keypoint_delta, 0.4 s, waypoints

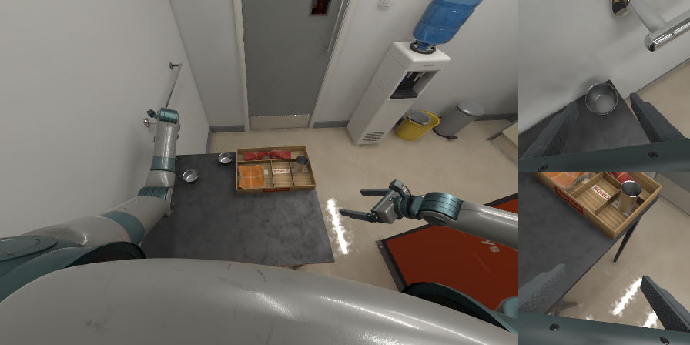R 380 644 271, -34 84 43, 79 0 62, 126. L -483 689 600, -47 87 17, 35 0 94, 87. Base. Head 7 57. Camera 1625, 0 84 54, 100 0 0

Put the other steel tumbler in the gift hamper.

R500500500 L467563508502499500502501500 B500500500
